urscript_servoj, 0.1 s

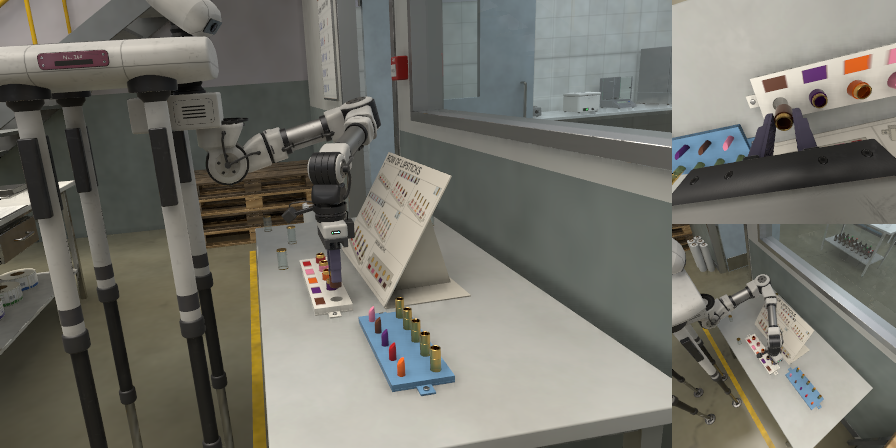R joints -3 105 96 124 81 78 61, 448 -340 71, 0 1 -100, 0 100 1, 25. Torso joints 651. Base. Camera 304 -1369 459, 14 95 -26, 98 -17 -7
servoj([-0.0499, 1.8260, 1.6699, 2.1635, 1.4062, 1.3580, 1.0602])
rq_move(198)
set_torso([0.651])
set_base([0.000, 0.000, 0.0000])

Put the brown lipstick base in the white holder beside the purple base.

servoj([-0.0247, 1.8084, 1.6986, 2.1484, 1.4361, 1.3406, 1.0505])
rq_move(255)
